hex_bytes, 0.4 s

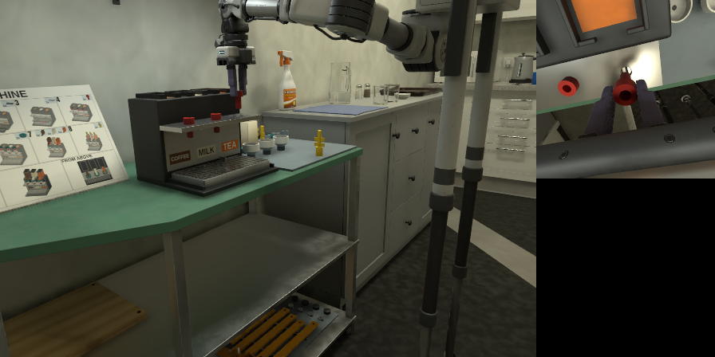R -86 67 1155, 1 100 0, 62 -1 78, 27. Base. Camera 1103, -1 27 96, 100 3 0

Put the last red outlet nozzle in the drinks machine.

7FB80B96A80581C801FFF800800800
